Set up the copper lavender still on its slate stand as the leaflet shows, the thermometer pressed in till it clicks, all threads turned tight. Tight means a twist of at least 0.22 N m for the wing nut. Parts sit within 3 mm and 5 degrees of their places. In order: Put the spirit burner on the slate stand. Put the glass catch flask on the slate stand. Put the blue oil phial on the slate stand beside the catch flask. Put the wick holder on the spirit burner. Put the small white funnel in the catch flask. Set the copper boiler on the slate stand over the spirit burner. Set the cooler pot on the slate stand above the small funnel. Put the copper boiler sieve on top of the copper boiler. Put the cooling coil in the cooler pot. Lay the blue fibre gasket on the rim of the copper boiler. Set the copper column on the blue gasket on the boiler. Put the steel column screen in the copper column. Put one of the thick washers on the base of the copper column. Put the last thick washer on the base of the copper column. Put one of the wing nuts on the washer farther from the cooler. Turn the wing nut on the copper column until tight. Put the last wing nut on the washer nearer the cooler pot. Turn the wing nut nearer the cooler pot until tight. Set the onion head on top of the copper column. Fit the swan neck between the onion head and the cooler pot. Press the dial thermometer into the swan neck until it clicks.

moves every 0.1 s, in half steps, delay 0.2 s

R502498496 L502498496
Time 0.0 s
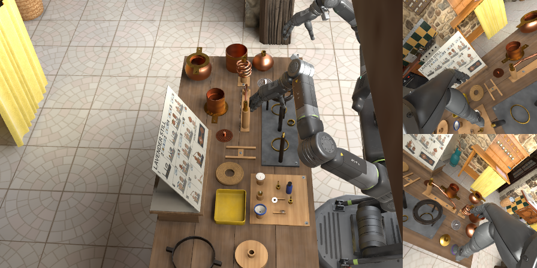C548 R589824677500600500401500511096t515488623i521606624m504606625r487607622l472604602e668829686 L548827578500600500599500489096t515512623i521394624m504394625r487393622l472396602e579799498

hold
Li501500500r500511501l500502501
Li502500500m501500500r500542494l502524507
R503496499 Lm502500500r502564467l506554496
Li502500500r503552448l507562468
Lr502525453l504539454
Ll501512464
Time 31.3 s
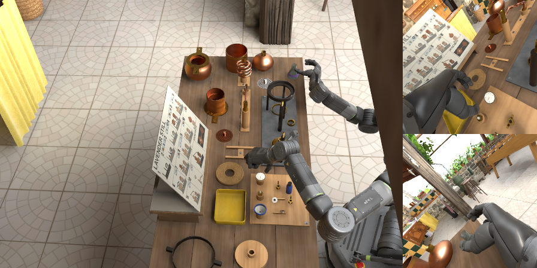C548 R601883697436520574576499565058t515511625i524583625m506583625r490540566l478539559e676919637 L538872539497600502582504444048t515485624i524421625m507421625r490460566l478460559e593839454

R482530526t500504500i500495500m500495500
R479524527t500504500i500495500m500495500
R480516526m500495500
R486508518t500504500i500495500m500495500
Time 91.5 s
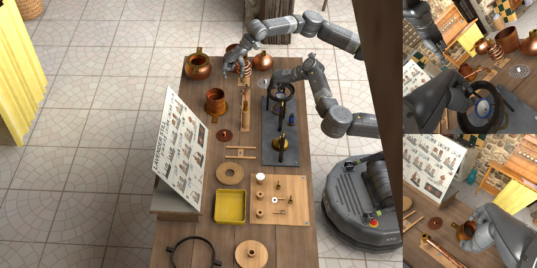C548 R517849647499596474400497491034t515513624i515581626m506543575r490540566l479539560e606826702 L565865646478597508592523468003t515466624i516439625m507457572r490459564l478460557e611825555

L486400445513482489500r500501501
L486398436514478487500m500500501l501501501e518460471
L485402433514478487500
L483400433515476485500
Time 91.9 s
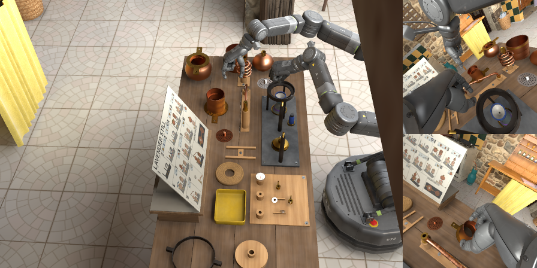C548 R517849647499596474400497491034t515513624i515581626m506543575r490540566l479539560e606825702 L562844636485598513597518482003t515467624i516440626m506457574r490460566l478460559e614818549

L483404430515476485500
L483406430514478487500
L486416436510482489500
L489428447506486492500
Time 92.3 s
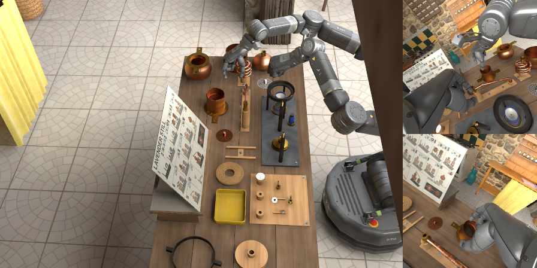C548 R517849647499596474400497491034t515513624i515581626m506543575r490540566l479539560e606825702 L559826624491597521600510498003t515467624i516440626m506457574r490460566l479461560e618811545

L494446461505490494500e512478502
L496466473e508484502
L498482483e504492500
L501492494
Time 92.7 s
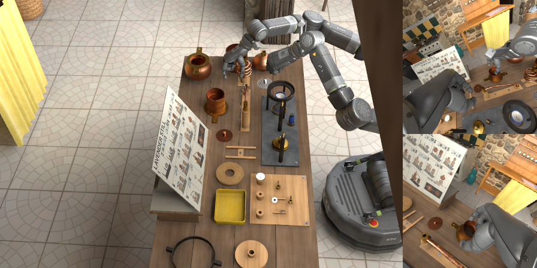C548 R517849647499596474400497492034t515513624i515581626m506543575r490540566l479539560e606826702 L557813614495597525600504507003t515467624i516440626m506457574r490460566l479461560e621806544

hold
hold
B502498499
B507492496
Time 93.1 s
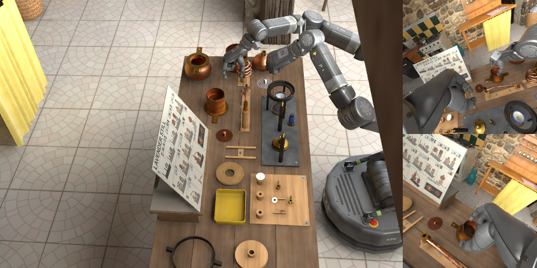C548 R517849647499596474400497491034t515513624i515581626m506543575r490540566l479539560e606826702 L557811613495597525600504507003t515467624i516440626m506457574r490460566l479461560e621806544

L500498500 B515483492
B523474488
B530467485
B536460482
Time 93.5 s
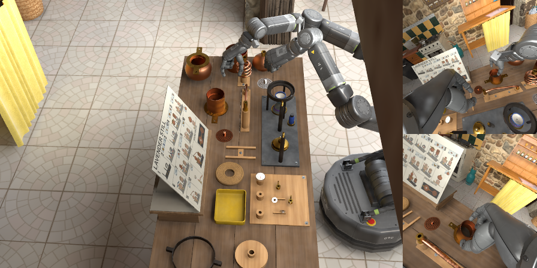C548 R513848653498597474400496493034t515513624i515581626m506543575r490540566l479539560e601826710 L552811619495596526600504505003t515467624i516440625m506457574r490460566l479461560e613806552

B539456480
B541453478
B542452478
B542452478
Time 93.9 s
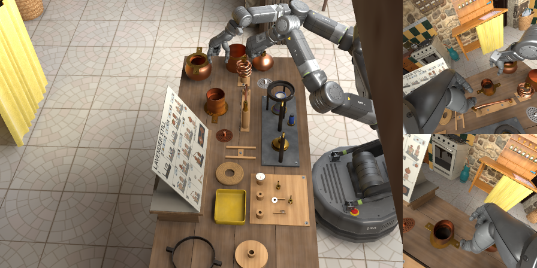C548 R497849681497597474400497499034t515513624i515581626m506543575r490540566l479539560e589826734 L534812645497597526600504500003t515467624i516440626m506457574r490460566l479461560e591806575

B540455479
B537459481
B531466484
B525472487
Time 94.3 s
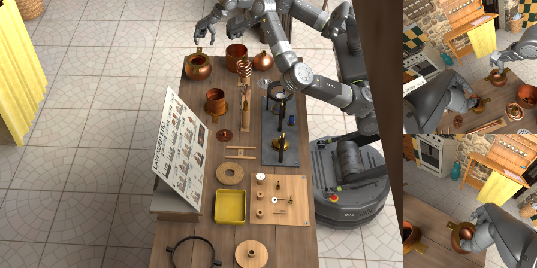C548 R482849714495596474400497505034t515513624i515581626m506543575r490540566l479539560e577826759 L516811675498597525600504493003t515467624i516440626m506457574r490460566l479461560e569806600

B517480491
B509489495
hold
hold
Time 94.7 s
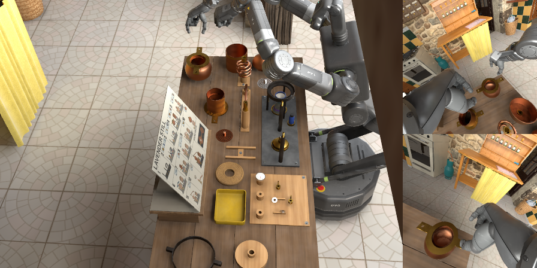C548 R475849733495596474400497509034t515513624i515581626m506543575r490540566l479539560e573825771 L508811692499597525599504489003t515467624i516440626m506457574r490460566l479461560e560806612

hold
hold
hold
hold
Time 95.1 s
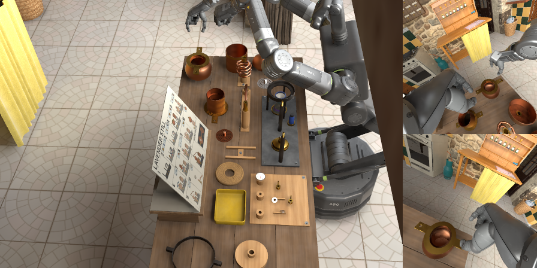C548 R475849732494597475400497509034t515513624i515581626m506543575r490540566l479539560e572826771 L508811691499597526599504489003t515467624i516440626m506457574r490460566l479461560e560806613

hold
hold
hold
hold
